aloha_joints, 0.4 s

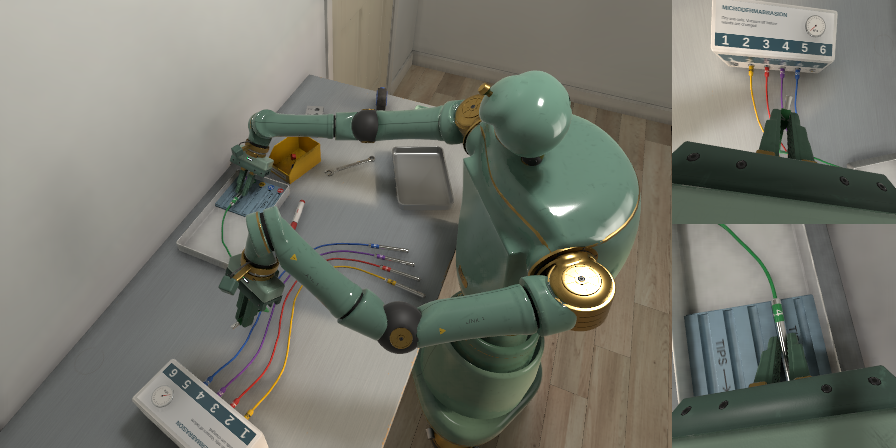R joints 68 36 -32 42 96 -83 -48, 695 -408 35, 44 34 -83, 81 -55 20, 11. L joints 86 0 -38 61 79 -148 -57, 677 126 221, 34 24 -91, 58 -82 0, 10. Torso joints 259. Base. Camera 566 611 1054, -9 -64 -77, -99 16 -1
[1.495, -0.002, -0.671, 1.059, 1.384, -2.592, -0.987, 0.09, 1.193, 0.637, -0.565, 0.738, 1.667, -1.440, -0.845, 0.10, 0.259, 0.000, 0.000, 0.000]

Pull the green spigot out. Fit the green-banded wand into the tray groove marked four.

[1.495, -0.001, -0.671, 1.059, 1.384, -2.592, -0.986, 0.00, 1.192, 0.637, -0.564, 0.732, 1.667, -1.439, -0.851, 0.20, 0.259, 0.000, 0.000, 0.000]
